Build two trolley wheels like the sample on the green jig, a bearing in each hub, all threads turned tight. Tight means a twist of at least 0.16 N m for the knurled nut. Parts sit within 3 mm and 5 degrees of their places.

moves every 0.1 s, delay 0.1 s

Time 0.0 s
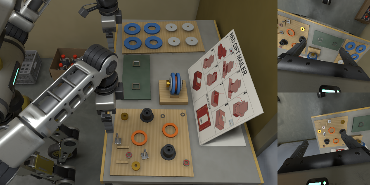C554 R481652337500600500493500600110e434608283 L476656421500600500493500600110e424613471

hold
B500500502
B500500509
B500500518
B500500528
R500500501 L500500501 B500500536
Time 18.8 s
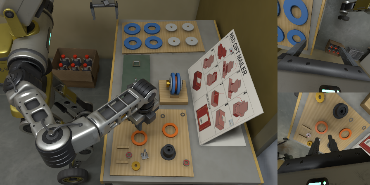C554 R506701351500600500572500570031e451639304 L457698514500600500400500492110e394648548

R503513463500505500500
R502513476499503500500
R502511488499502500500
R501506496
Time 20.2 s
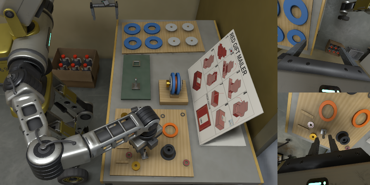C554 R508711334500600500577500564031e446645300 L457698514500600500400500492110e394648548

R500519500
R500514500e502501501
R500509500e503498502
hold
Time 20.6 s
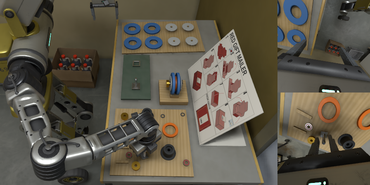C554 R508719334500600500577500564031e447647300 L457698514500600500400500492110e394648548

hold
hold
R500500500500500500477
hold
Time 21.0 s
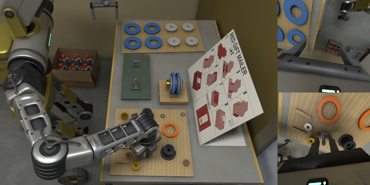C554 R508720334500600500577500564031e447646300 L457698514500600500400500492110e394648548

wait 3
R500500500500500500497
hold
R500500500500500500497
R500500500500500500497
R500497500500500500497
R500491500500500500497
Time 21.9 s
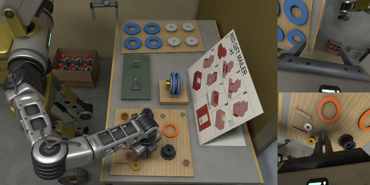C554 R508720334500600500577500564010e447646300 L457698514500600500400500492110e394648548

R500482506500501500497
R499474517500502500500
R499472530500503500500
R499476541500503500500
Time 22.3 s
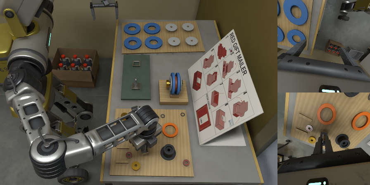C554 R508711339500600500578500562010e447644301 L457698514500600500400500492110e394648548

R498482549500503500500
R498486552500504500500e523486521
R498489553500504500500e524486524
R498491553500503500500e525487528
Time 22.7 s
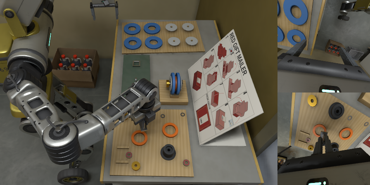C554 R507704359500600500582500558010e455639308 L457698514500600500400500492110e394648548

R497493553501503500500e525489531
R498494553501504500500e524490533
R498494553500504500500e523491536
R498494553500503500500e522492539
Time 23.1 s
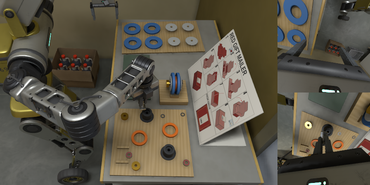C554 R506701382500600500584500553010e466634321 L457698514500600500400500492110e394648548

R497495553500503500500e519493540
R498495553501503500500e517495541
R498496553501503500500e515497543
R498496552500504500500e512497544
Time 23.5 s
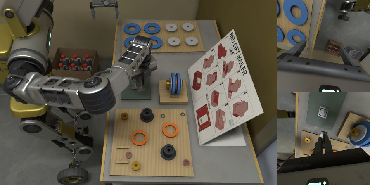C554 R505699405500600500587500550010e474631338 L457698514500600500400500492110e394648548

R498498551500504500500e509499545
R498500550500503499500
R498502549501503499500
R498504547501503500500
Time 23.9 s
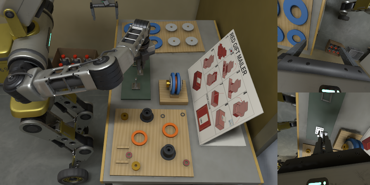C554 R504699427500600499589500545010e479631358 L457698514500600500400500492110e394648548

R498509543500503500500
R498513538500502500500
R499516530501502499500
R500517521501502499500
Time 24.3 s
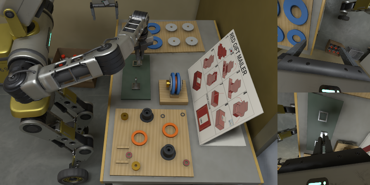C554 R503703445499600500591501541010e479635376 L457698514500600500400500492110e394648548

R500516512
R500513506500501500500
R500510502
R500507500
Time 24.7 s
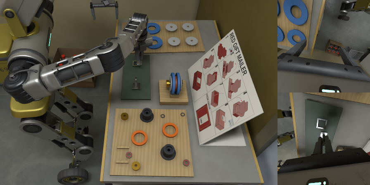C554 R502709450500600500592500539010e478640383 L457698514500600500400500492110e394648548

R500504500
hold
hold
hold
R499500503
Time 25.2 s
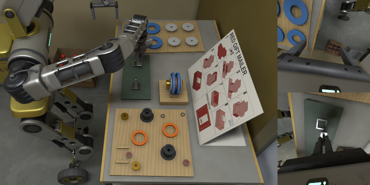C554 R502711450500600500592500539010e478641383 L457698514500600500400500492110e394648548

R497501506
R494503512500501500500
R492504516
R493506515
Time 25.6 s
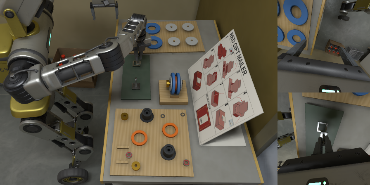C554 R501712453500600500592500539010e478642386 L457698514500600500400500492110e394648548

R495508511
R497508506
R499507502
R500507500
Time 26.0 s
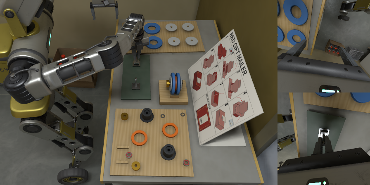C554 R499715457500600500592500538010e476644390 L457698514500600500400500492110e394648548

R500507500
R500506500
R500505500
R500503500
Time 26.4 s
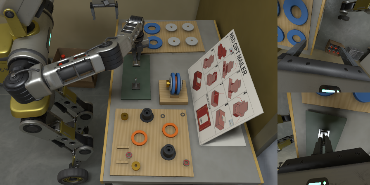C554 R499718457500600500592500538010e477646391 L457698514500600500400500492110e394648548

hold
hold
R500501500500500500514
hold
hold
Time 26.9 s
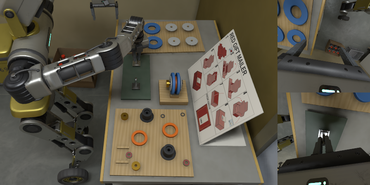C554 R499718457500600500592500538023e477646391 L457698514500600500400500492110e394648548

hold
R500497500
R500492500
R500484500
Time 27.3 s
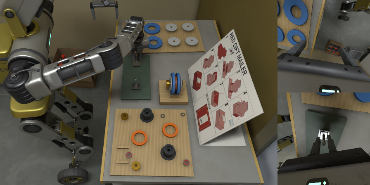C554 R499718457500600500592500538024e477646391 L457698514500600500400500492110e394648548

R500475500
R500468500
R500466500e496479497
R500471500
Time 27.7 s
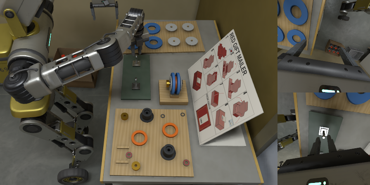C554 R499706457500600500592500538024e476641390 L457698514500600500400500492110e394648548

R500480500
R500490500
R500496500
R500499500
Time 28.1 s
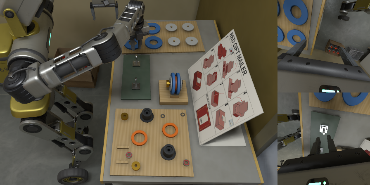C554 R499699457500600500592500538024e475636390 L457698514500600500400500492110e394648548

hold
hold
B500500497
B500500488
B500500474
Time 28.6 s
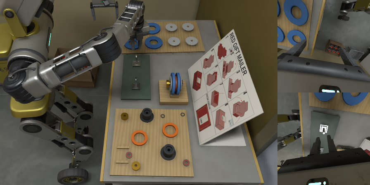C554 R499699457500600500593500538024e475635390 L458698514500600500400500493110e394648548

R501500499 L501500499 B500500460
R501500498500501500500 B500500448
B500500438
B500500431
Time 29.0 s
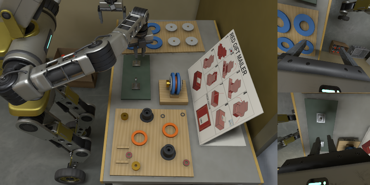C554 R503699442500600500597500525024e472635380 L470698504500600500400500506110e409648546

L501500499 B500500426
B500500425
B500500426
B500500430
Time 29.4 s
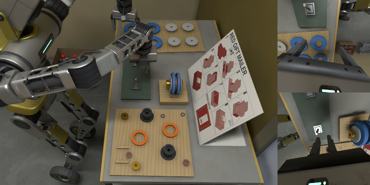C554 R506699416500600500600500503024e462635363 L487698483500600500404500527110e436648539

B500500437
L499500501 B500500446
B500500457
B500500470
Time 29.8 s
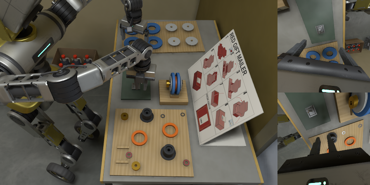C554 R504699395500600500599500485024e450635350 L497698465500600500410500544110e459648528

R500500501 B500500484
R500500502 L500500502
hold
hold
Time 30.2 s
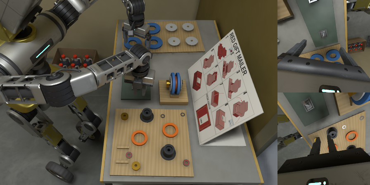C554 R503699390500600500598500481024e446635346 L499698461500600500412500548110e465648523

L500500499
hold
hold
hold
R498499495500502500500 L506501503499497501474
